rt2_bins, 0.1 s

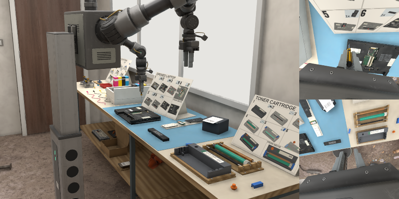R 449 -291 1242, 0 0 -100, -1 -100 0, 30. L 567 452 956, 1 0 -100, -15 -99 0, 14. Base. Camera -498 -1609 1457, 47 85 -24, 88 -48 0

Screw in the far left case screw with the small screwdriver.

0 128 128 128 128 128 128 186 128 129 128 129 128 84 255 128 128 128
